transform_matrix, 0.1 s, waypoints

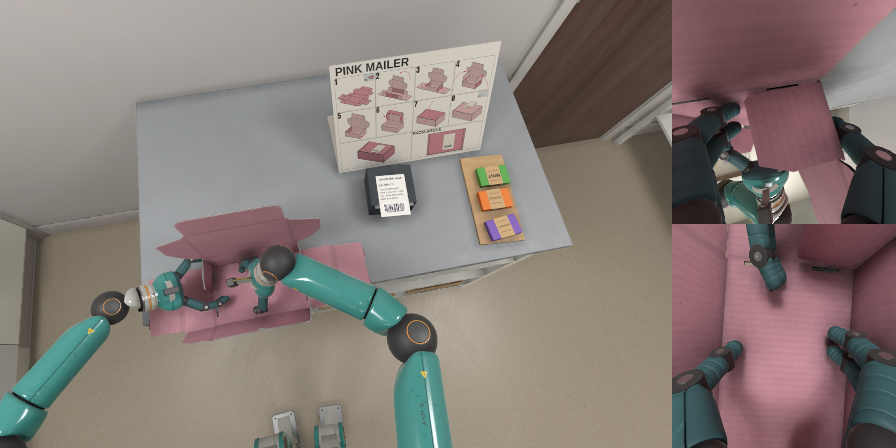R 521 20 881, -1 41 -91, 99 13 4, 92, tips 0 -54 145, 12 54 147, -12 55 146. L 559 103 898, 22 -83 -52, 96 10 25, 94, tips 0 56 145, 12 -54 146, -12 -55 147. Base. Camera 341 -154 1852, 30 -7 -95, -18 -98 1
right matrix: -0.132 0.991 -0.011 0.521 0.904 0.125 0.409 0.020 0.407 0.044 -0.913 0.881; gripper: 0.092; thumb: 0.000 -0.054 0.145; index: 0.012 0.054 0.147; middle: -0.012 0.055 0.146
left matrix: 0.151 0.964 0.218 0.559 0.553 0.101 -0.827 0.103 -0.820 0.245 -0.518 0.898; gripper: 0.094; thumb: 0.000 0.056 0.145; index: 0.012 -0.054 0.146; middle: -0.012 -0.055 0.147
base: 0.000 0.000 0.000

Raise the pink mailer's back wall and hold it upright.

right matrix: -0.127 0.992 -0.004 0.521 0.908 0.117 0.402 0.020 0.400 0.048 -0.915 0.877; gripper: 0.090; thumb: 0.000 -0.053 0.146; index: 0.012 0.055 0.147; middle: -0.012 0.055 0.148
left matrix: 0.163 0.960 0.229 0.558 0.564 0.100 -0.820 0.102 -0.809 0.263 -0.525 0.884; gripper: 0.091; thumb: 0.000 0.052 0.146; index: 0.012 -0.056 0.147; middle: -0.012 -0.056 0.147
